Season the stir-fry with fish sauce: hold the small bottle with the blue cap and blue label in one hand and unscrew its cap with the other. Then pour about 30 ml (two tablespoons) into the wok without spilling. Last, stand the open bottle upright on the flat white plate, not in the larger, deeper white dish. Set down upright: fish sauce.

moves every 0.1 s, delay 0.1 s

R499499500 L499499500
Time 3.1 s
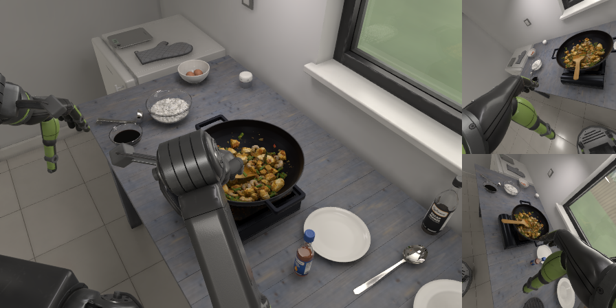C545 R485625347500600500522500597096t515488623i521606624m504606625r487607622l472604602e502630274 L416622377500600500477500403096t515512623i521394624m504394625r487393622l472396602e338597370

Lm500502500
Li498500500m500519499r500511501l500502501
L498500501i496500500m500544485r500542494l502524507
Li495500500m502554462r502563467l506554496
R498499501 Lm502540457r503549448l507560468
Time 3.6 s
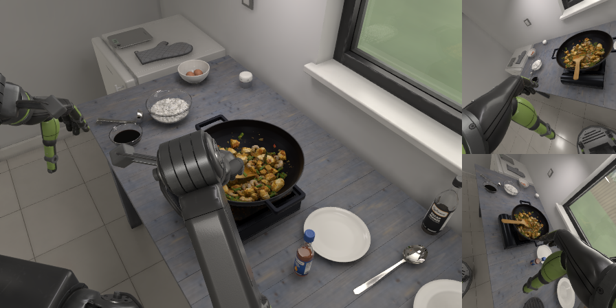C545 R485625347500600500522500597096t515488623i521606624m504606625r487607622l472604602e502630274 L416622377500600500477500403085t515512623i518395624m504429616r487424619l473412608e338597371

Li498500500m502516470r502522458l505537455
Lr501503481l501510466
Lm500501494l500500486
Rt500501500i500499500m500499500r500499500l500499500 Lm500500496r500500498l500498495
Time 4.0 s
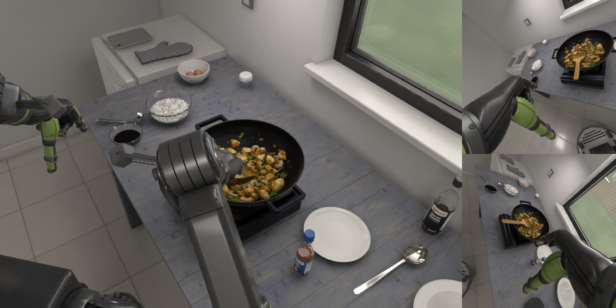C545 R485625347500600500522500597096t515488623i521606624m504606625r487607622l472604602e502630274 L416622377500600500477500403072t515512623i515395624m506456577r490461571l478462563e338597371

R500500501500501501500t500512501i500488501m500488500r500488500l500491505 Lm500500497r500499496l501499497
R502500502500502503500t500512501i500486501l500492504
R506501504500504506500t500512501i500488500m500488500r500489500 Lr500500498l500500499
R510502506501507509500i500495500m500495500l501495502 Lr500500499
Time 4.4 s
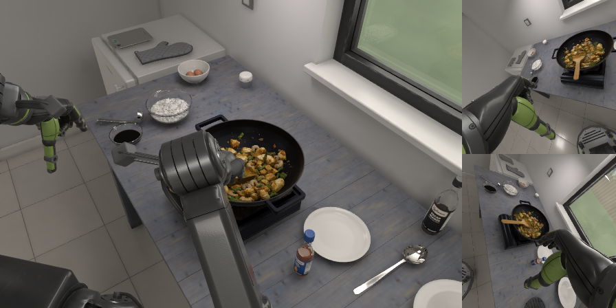C545 R486626347497600500524500597080t515499624i521593625m504595625r488595622l472596607e503631275 L416622377500600500477500403072t515512623i515394624m506456575r490460567l479461560e338597371

R514503508501510512500t500504500m500495500r500495500l500497501
R517503509501512515500t500508500i500496500m500498500r500497500
R521504510503513516500t500501500i500499500m500499500
R525504511505513515500i500501500m500499500
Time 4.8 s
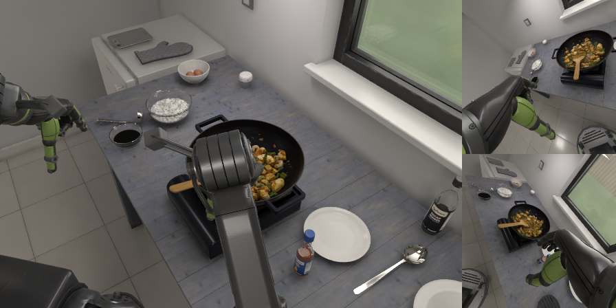C545 R494627351474596506541506591067t515507625i521587625m504590625r488590622l473588609e506636277 L416622377500600500477500403072t515512623i515394624m506456575r490460566l479461560e338597371

R530504512508513513500i500502500
R535504514512513511500
R538504514514512508500
R538504513514511505500
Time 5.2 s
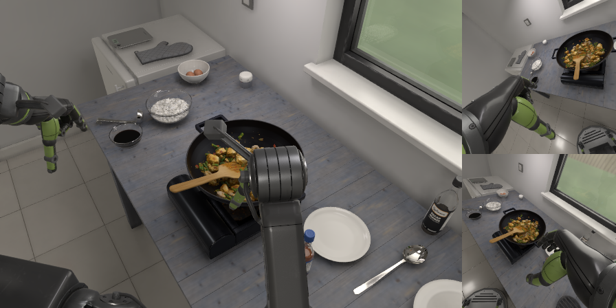C545 R507629357461589524555502583070t515505625i521589625m504589625r488590622l473588609e513649281 L416622377500600500477500403072t515512623i515394624m506456575r490460566l479461560e338597371

R535503513514510503500
R532501513513510502500e519551562
R530501514513509502500e510540554 Le503502498
R534504513513510504500e502533532
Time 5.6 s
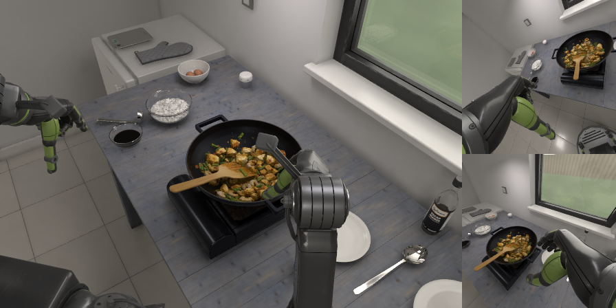C545 R523630363461579548567489573070t515505625i521589625m504589625r488590622l473588609e520669302 L416622377500600500477500403072t515512623i515394624m506456575r490460566l479461560e338598370

R540505511515512504500e499530519
R541506511516512504500e497531518
R541508511517513504500
R534516509516513505500
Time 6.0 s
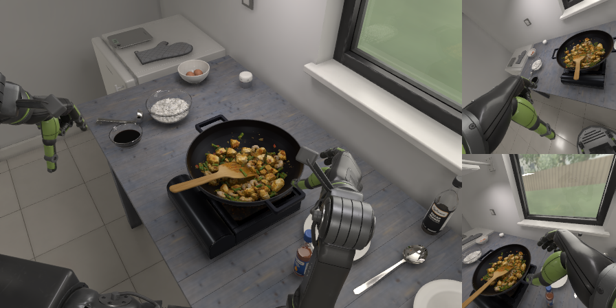C545 R540633370465563570579480558070t515505625i521589625m504589625r488590622l473588609e519682311 L416622377500600500477500403072t515512623i515394624m506456575r490460566l479461560e338597371

R524529503516513506500
R511542496514512506500
R500551489512511506500e467562523
R494554485510510506500e460559519
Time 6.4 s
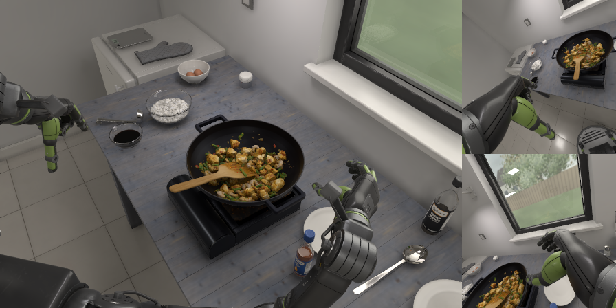C545 R550647371475542587590478537070t515505625i521589625m504589625r488590622l473588609e509707322 L416622378500600500477500403072t515512623i515394624m506456575r490460566l479461560e338597371

R492556484509510506500e455555515
R491556484509510507500e451550512
R491556484509509507500e447545511
R491555485509509506500e445537511
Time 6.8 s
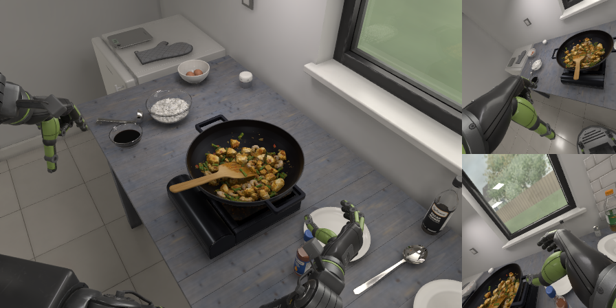C545 R547671365485526595597483520070t515505625i521589625m504589625r488590622l473588609e487729328 L416622377500600500477500403072t515512623i515394624m506456575r490460566l479461560e338597371

R491555486509509506500e443531511
R500500500500500500500
hold
hold
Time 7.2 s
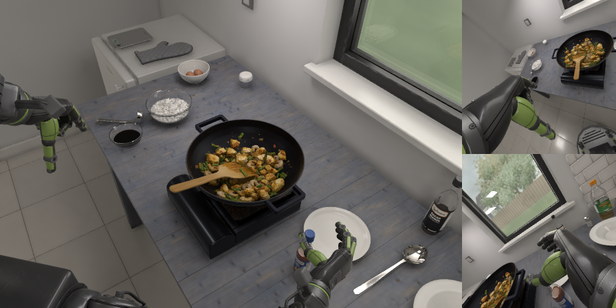C545 R546678363489521597598485514070t515505625i521589625m504589625r488590622l473588609e483732329 L416622377500600500477500403072t515512623i515394624m506456575r490460566l479461560e338597370

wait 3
R499495500e501496500 L499496500e501496500
R499488500e501488500 L499488500e501489500
R498479500e501481500 L499481500e501482500
R497476500e501478499 L498478500e501479499
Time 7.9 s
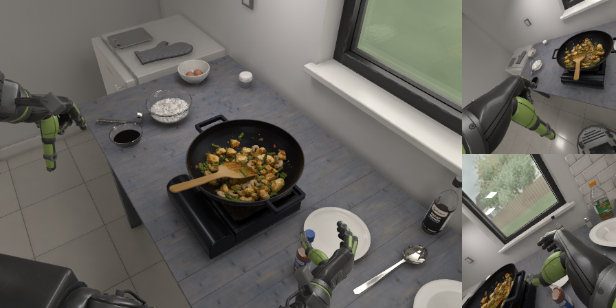C545 R547674363489521597598485515070t515505625i521589625m504589625r488590622l473588609e483727329 L416617377500600500477500403072t515512623i515394624m506456575r490460566l479461560e338593370

R498478500e500479499 L498480500e501479500
R499485500e499485500 L498486500e501484500
Le501493500
hold
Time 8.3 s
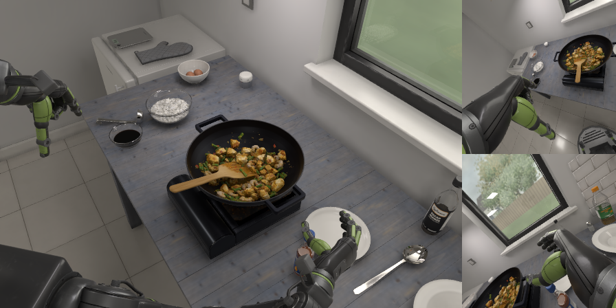C545 R546668363489522597598485515070t515505625i521589625m504589625r488590622l473588609e482721329 L416611378500600500477500403072t515512623i515394624m506456575r490460566l479461560e338586371

hold
L498498498
hold
R498500499
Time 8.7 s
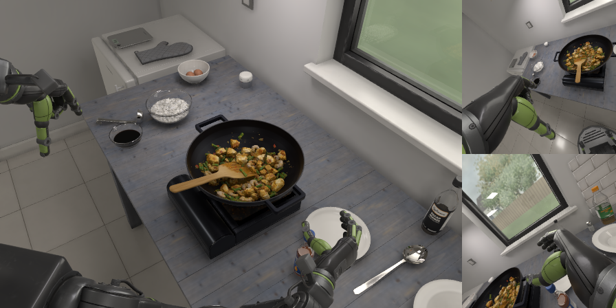C545 R547668363489522597598485515070t515505625i521589625m504589625r488590622l473588609e483721329 L416611377500600500477500403072t515512623i515394624m506456575r490460566l479461560e338587370

R497504497501501501500
R497512495502502502500
R496522492504504503500
R494531489505505503500e467515507
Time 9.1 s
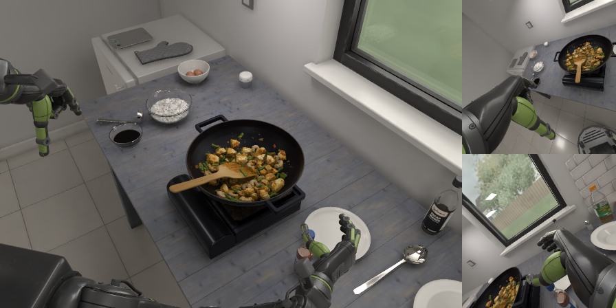C545 R546672362491519598598487512070t515505625i521589625m504589625r488590622l473588609e477725329 L416611378500600500477500403072t515512623i515394624m506456575r490460566l479461560e338587370

R493535488505506503500e463514509
R493538489506506504500e462512508
R494539491506506504500e463510506
R494539492505506504500e465507506
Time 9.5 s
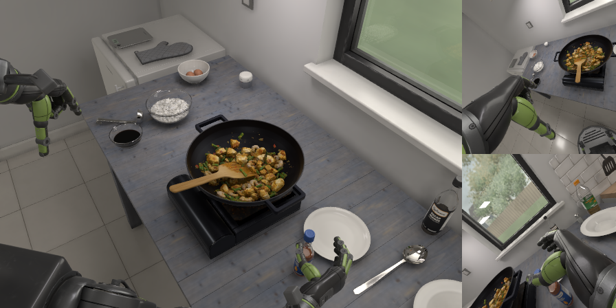C545 R544688357499510599600492502070t515505625i521589625m504589625r488590622l473588609e460730333 L416611377500600500477500403072t515512623i515394624m506456575r490460566l479461560e338587370

R494539494505505504500e468504506
R495539495505505503500e471503506
R495538497504505503500e475501506
R495533498503504503500e480500506
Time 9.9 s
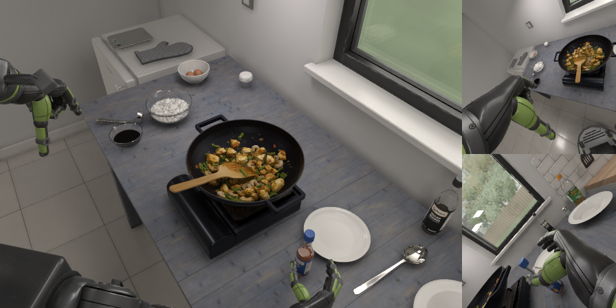C545 R543705355507503600600497493070t515505625i521589625m504589625r488590622l473588609e447731335 L416611377500600500477500403072t515512623i515394624m506456575r490460566l479461560e338587370

R497522498502503502500e489498507
R498513498e496497507
R498505500501500500500
hold
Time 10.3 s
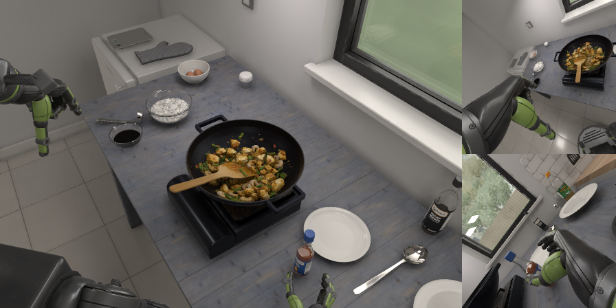C545 R541715354510500600600500490070t515505625i521589625m504589625r488590622l473588609e444730338 L416611377500600500477500403072t515512623i515394624m506456575r490460566l479461560e338586370

R499499499
hold
hold
hold
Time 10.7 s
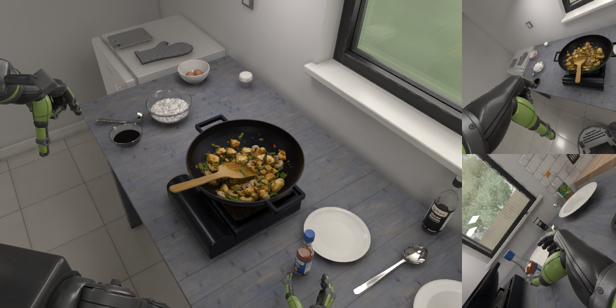C545 R542715354510500600600500490070t515505625i521589625m504589625r488590622l473588609e444730338 L416611377500600500477500403072t515512623i515394624m506456575r490460566l479461560e338586370

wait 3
R500502503e501498506
R501507508e503495512
R502515515500499500500e503494514
R503520521500498500500e497501498
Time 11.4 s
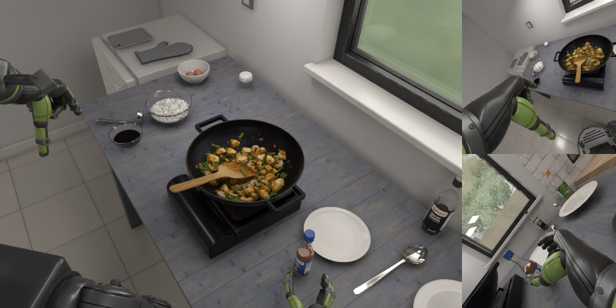C545 R542719358509500600600500491070t515505625i521589625m504589625r488590622l473588609e444729342 L416611377500600500477500403072t515512623i515394624m506456575r490460566l479461560e338587370

R503519525500498500500e491508480
R502514526t500504500i500495500m500495500r500495500l499498500e490510474
R501507526l499498500e493507483
R500502525500500501500i500495500m500495500r500495500l499499499e497503492
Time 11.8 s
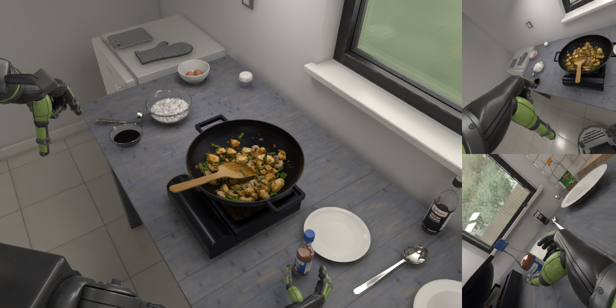C545 R544725367507500600600500493065t515507625i521587625m504586625r488587622l473585610e441732334 L416611377500600500477500403072t515512623i515394624m506456575r490460566l479461560e338587370

R500499521t500504500i500495500m500495500r500495500l500502499e499501496
R500499514i500495500m500495500r500495500l500503498e500500498
R500499507t500504500i500495500m500495500r500495500l499503498e500500499
Rt500504500i500495500m500495500r500495500l499508498
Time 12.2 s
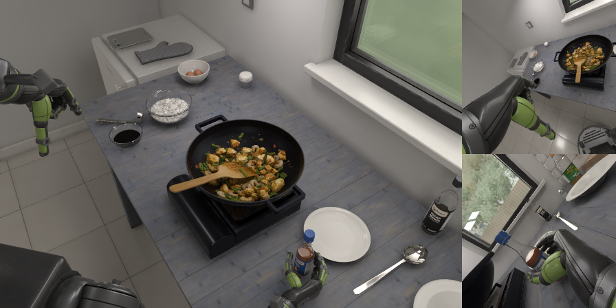C545 R544726376507500600600501493055t515511625i521580625m504580625r488581622l474582611e441732333 L416611378500600500477500403072t515512623i515394624m506456575r490460566l479461560e338586370

Rt500504500i500495500m500495500r500495500
Rt500504500i500495500m500495500r500495500
Rt500505500i500495500m500500499r500495500
Ri500495500m500502500r500495500
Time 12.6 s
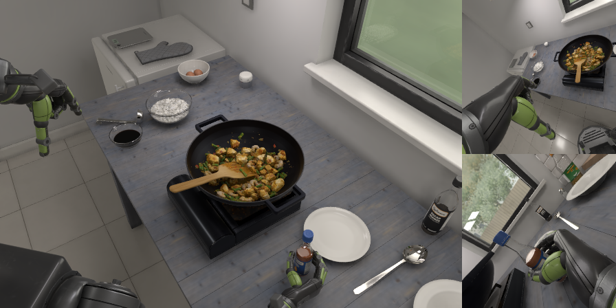C545 R545725376507500600600501493045t515515625i521574625m504575626r488575622l473590609e441732332 L416611377500600500477500403072t515512623i515394624m506456575r490460566l479461560e338586370

Rt500501500i500499500m500499500r500499500
Rt501520496i500490498m500493499r500496499l500499500
Rt503539488i499481495m500487497r500494498
Rt505550478i499473491m500485495r500492498l500497501
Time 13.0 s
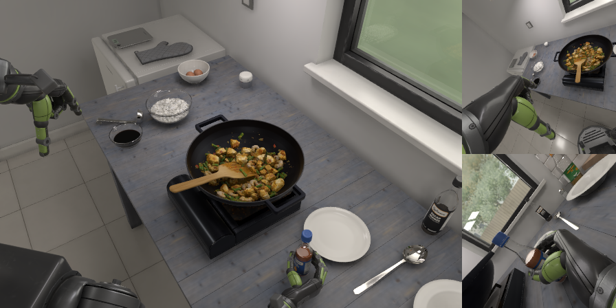C545 R544725376507500600600501493041t515518624i521573625m504574625r487574622l473589609e441732333 L416611378500600500477500403072t515512623i515394624m506456575r490460566l479461560e338586370

Rt505547479l500497501
Rt505548479i500470490m501483495r501492498
Rl500499500
hold
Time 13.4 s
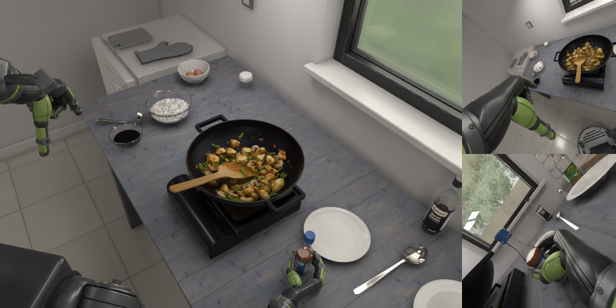C545 R544726376507500600600500493038t517520624i521573625m504573625r487573621l473586610e441732332 L416611378500600500477500403072t515512623i515394624m506456575r490460566l479461560e338586370

Rt503548478
hold
R498497499
R498496498
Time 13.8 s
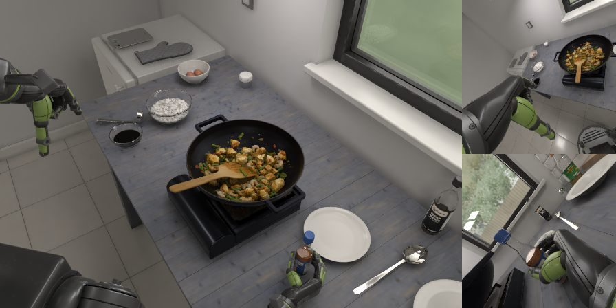C545 R544726376507500600600501493038t517520624i522572625m504573625r488573621l472586610e441732332 L416611378500600500477500403072t515512623i515394624m506456575r490460566l479461560e338586370

hold
hold
R499491499e501502494 Lt500498501i500502501
R498483499500499499500e502504486 Lt500488501i500511501
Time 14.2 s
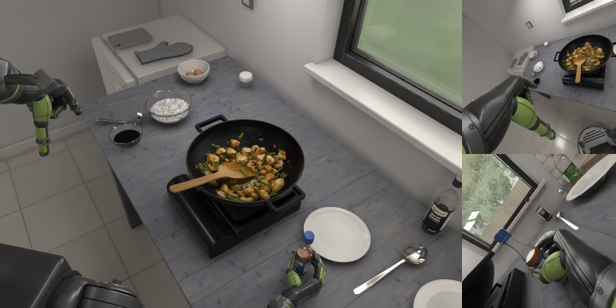C545 R544724375507500600600501493034t516522624i522571625m504571625r488573621l472586610e441733331 L416611378500600500477500403071t515512623i515395624m506456575r490460566l479461560e338586370

R493478498501495499500e506506477 Lt500488501i500512501
R488477497501490500500e510507469 Lt500487501i500513500
R483482495500485500500e514507458 Li500512500
R480488495500482500500e517504450 Lt500495498i500513500
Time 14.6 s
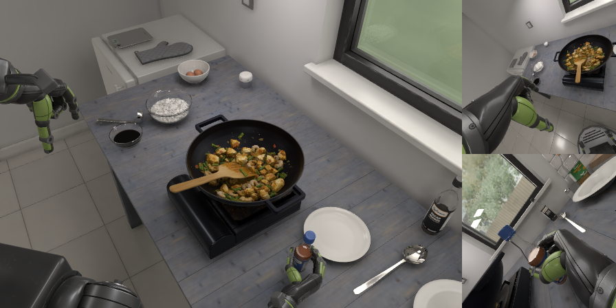C545 R541717375497500600600500503035t516522624i522571625m504571625r488573621l472586610e444735318 L416611378500600500477500403049t515497625i515410625m506456575r490460566l479461560e338587370

R479491495500481500500e518501454 Lt500491499i500512500
R480492495500481500500t503545479l500499500 Lt500489500i500505500
R480492495500481500500 Lt500495500i500504500
R479491496500481500500 Lt501481498i502520496m500500497r500500498l500500498
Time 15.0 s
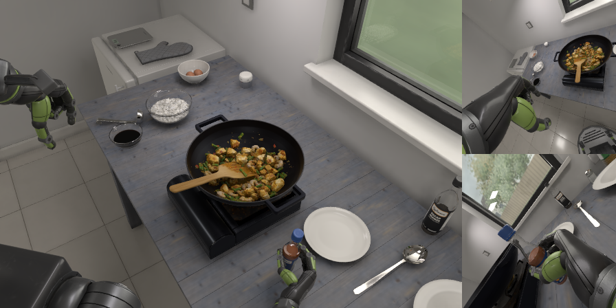C545 R531713372469500595595501531035t515522624i522571625m504571625r488573621l472586610e452735303 L416611377500600500477500403033t515487624i515422625m506456575r490460566l479461560e338587370

R479492496500481500500 L501499501499501499500t500497500i500501500m500500499r500500499l501500500
R479492496501480500500 L504499501497503498500t500497500i500501500
R480492496501480500500 L510500502493505495500t499505501i498490502m500500502r500500501l500500501
R480492497500481500500 L515500503490507493500m500500501
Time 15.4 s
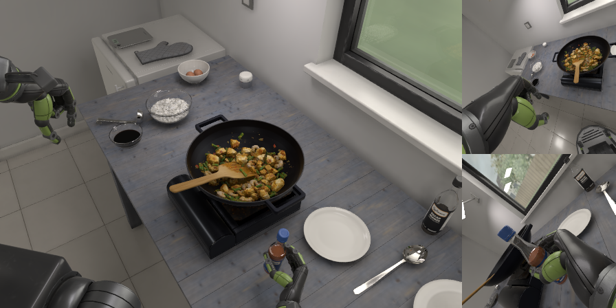C545 R521710370443499582582500557035t515522624i522571625m504571625r488573621l472585610e459733297 L418611378502600497474497403023t515481624i516428625m506456573r490460566l479461560e339588373

R479492498500481499500 L519501505488510492500i499496500
R479491498500481499500 L521502506487512491500
R479491497500482500500e516495500 L521506506486512490500
R478491497500481500500 L519509504485511489500
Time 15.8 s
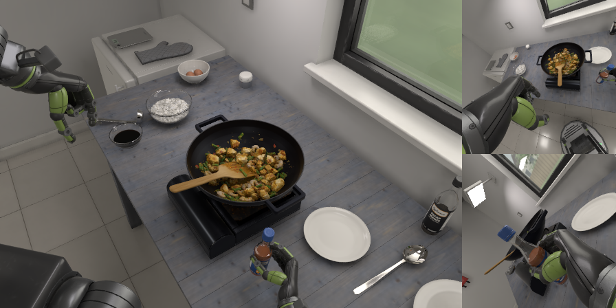C545 R512707368422500562562500578035t515522624i522571625m504571625r488573621l472585610e466731296 L427612379512597477458484410028t515483625i515424625m506456574r490460566l478461560e342595382

R478491498500481500500 L516513504485511489500
R478491498500481500500 L514517503485512490500
R479492497500481500500 L512520502486512490500
R478492497500481500500 L512522502486512489500
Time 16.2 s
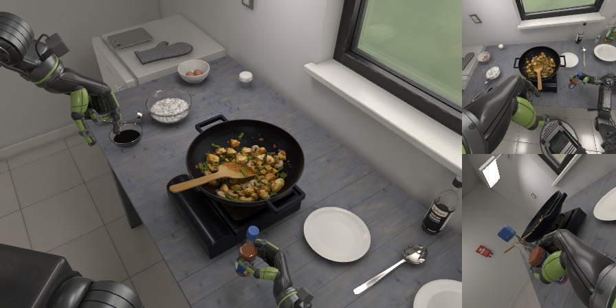C545 R502704367407499538538500593035t515522624i522571625m504571625r488573621l472585610e472729296 L435618380520586453441473424028t515483625i515424625m506456574r490460566l478461560e342607394

R477491497500481500500 L511523502485512489500
R477491498500481499500 L511523501485511490500
R477491498500481499500e515492500 L511524501485511490500
R477491497500481500500e516491498 L511524501485512490500
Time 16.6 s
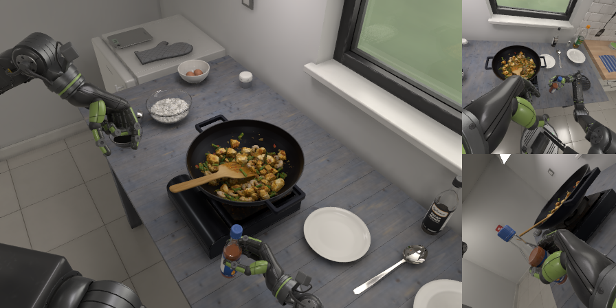C545 R492701365400500510510500600035t515522624i522571625m504571625r488573621l472585610e478726298 L441628381522570432424469443028t515483625i515424625m506456574r490460566l478461560e343624405

R477491497500481500500e513493503 L512524501485512490500
R476491497501481500500e513492503 L512524501486512490500
R476491497501481500500e515490501 L512524501486512489500
R476492497500482500500e513493505 L512524500485512490500
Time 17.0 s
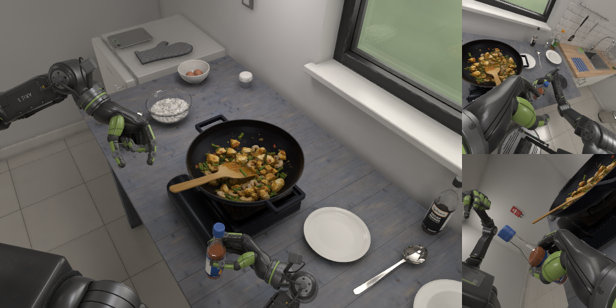C545 R483698363402499481481500598035t515522624i522571625m504571625r488573621l472585610e484722298 L447638381517550415411471465028t515483625i515424625m506456574r490460566l478461560e348644410

R476491497500482500500t505545479i498472489l500499500e508497512 L512523500485511490500
R475491497500481500500e511494510 L512523500485511490500
R475491497500481500500e514490508 L512524500485512490500e525537492
R475492497500482500500e510493511 L512524499486512490500e525527490
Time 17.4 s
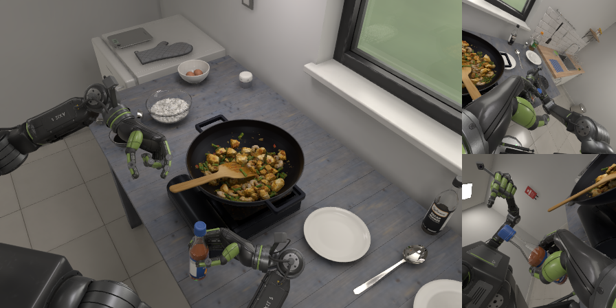C545 R473694361411499454454500589035t515522624i521571625m504571625r488573621l472584610e489720302 L452647382507527404403480488028t515483625i515424625m506456574r490460566l478461560e358663409

R475491497501482499500 L513524499486511490500e528520488
R475491497500482499500 L512524498486511491500e530516485
R476491497500482500500 L509523490488510492500e527516485
R478493497500484500500e503497516 L506523481490508493500e518517487
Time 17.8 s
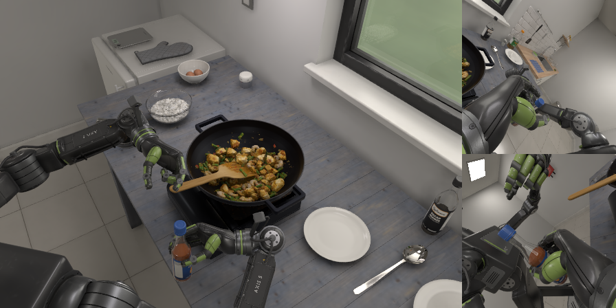C545 R462691359430500429429500570035t515522624i521571625m504571625r488572621l472584610e490719310 L458659380490505401401495509028t515483625i515423625m506456574r490460566l478461560e369671403

R483494497500489500500e507495509 L500520474494505495500e504517494
R489495497500494500500e507494505 L496514470e493514500
R494497498500497500500e504497503 L495509475e491510502
L496506483
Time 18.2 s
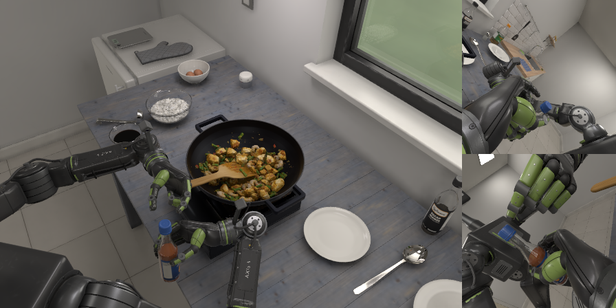C545 R458690358439499421421500561035t515522624i521571625m504571625r488572621l472584610e492717312 L458665370486500401401501514028t515483625i515423625m506456574r490460566l478461560e368677402

L497503492
hold
hold
hold
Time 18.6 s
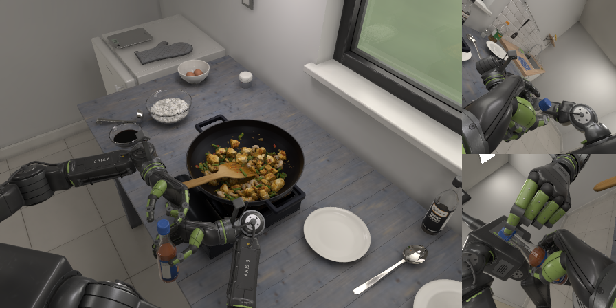C545 R458690358439499421421500561035t515522624i521571625m504571625r488572621l472584610e492717312 L458667368486500401401500514028t515483625i515423625m506456574r490460566l478461560e367678402

hold
hold
R498499499 L498498498
R498500499 L497498498
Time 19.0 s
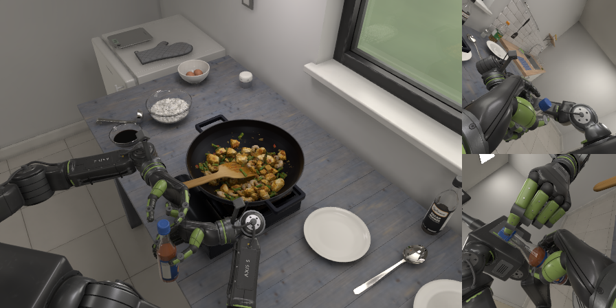C545 R458690358439499421421500561035t515522624i521571625m504571625r488572621l472584610e492718312 L458666368486500401401500514028t515483625i515423625m506456574r490460566l478461560e367678403

L497498498
hold
hold
R499505499
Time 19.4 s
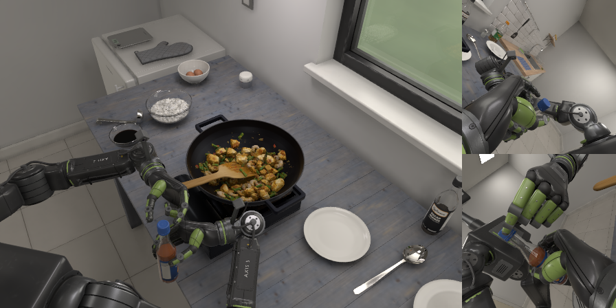C545 R457690358439499421421500561035t515522624i521571625m504571625r488572621l472584610e492718312 L457666367486500401401500514028t515483625i515423625m506456574r490460566l478461560e366678403

R499512499t503540484i499476492m500487496
R502521499501504500500t503536487i499478493m500488496r501494499
R505525499501509499500t502533489i499479494m501489497
R510519499500514499500t502531490i499480494m501490497r501495499
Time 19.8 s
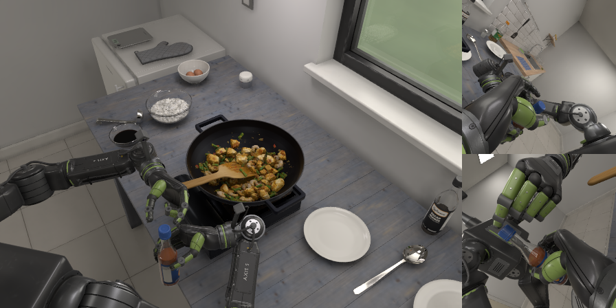C545 R458697358436500424424499564035t515521624i521571625m504571625r488572621l472584610e489720308 L457666367486500401401500514028t515483625i515423625m506456574r490460566l478461560e366678403

R513511498500517500500t502530491i499481495m501491497
R514508498500518500500t502529491i499482495
R513507498500518500500t501528491i500483495r500496500
R513507498500519499500t501528492m500492497
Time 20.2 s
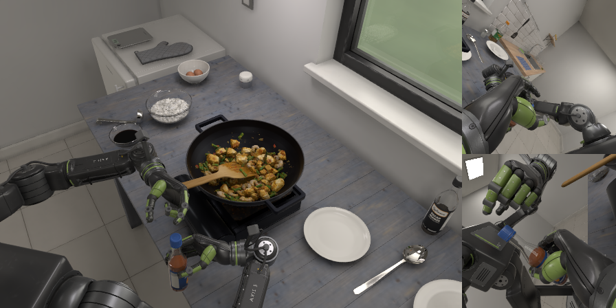C545 R464704358417500445445500583035t515521624i520571625m504571625r488572621l472584610e487720298 L458666367486500401401500514028t515483625i515423625m506456574r490460566l478461560e366678403

R513507498500519499500t501527492
R513507498500518500500
R512507498500518500500i499484496r501495499
R512508498500519500500t502527493m501492498
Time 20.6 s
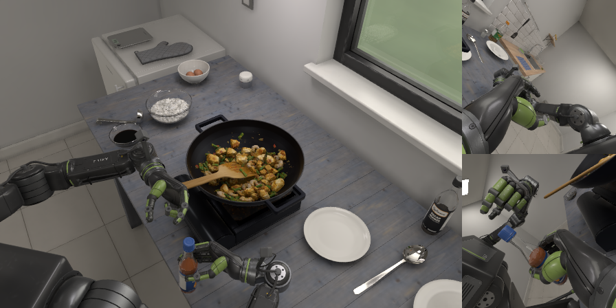C545 R470707359404500470470500596035t515520624i520570625m504571625r488572622l472584610e482721288 L457666367486500401401500514028t515483625i515423625m506456574r490460566l478461560e366678403

R512508497500519500500
R512507497500519500500e484501481
R512507498500518500500
R512507498500518499500
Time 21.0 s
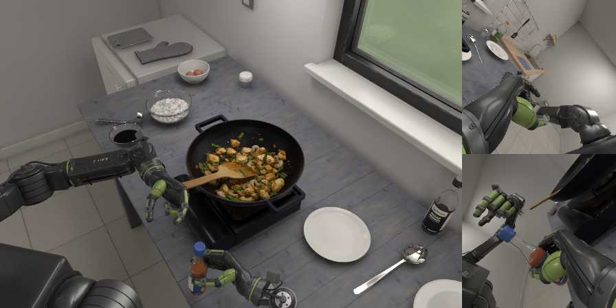C545 R475711359400500495495500600036t514520624i520570625m504571625r488571622l472584610e475722279 L457666367486500401401500514028t515483625i515423625m506456574r490460566l478461560e366678403

R511507498500519499500
R511507497500519500500
R511508497500518500500
R509510498500516500500e472510502
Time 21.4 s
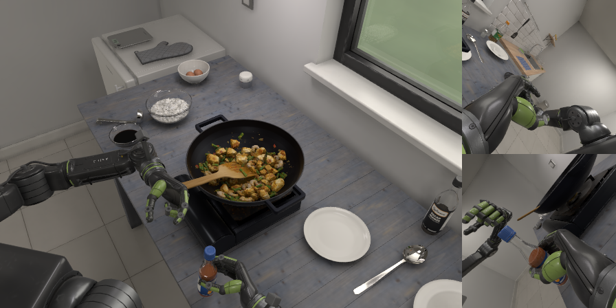C545 R482715359404501527527500596036t514520624i520570625m505570625r488571622l472584610e465724274 L457666367486500401401500514028t515483625i515423625m506456574r490460566l478461560e366678403

R507513499500514500500e469515513
R503514500500508500500e474516521
R501512500e483514526
R499507500e491508519
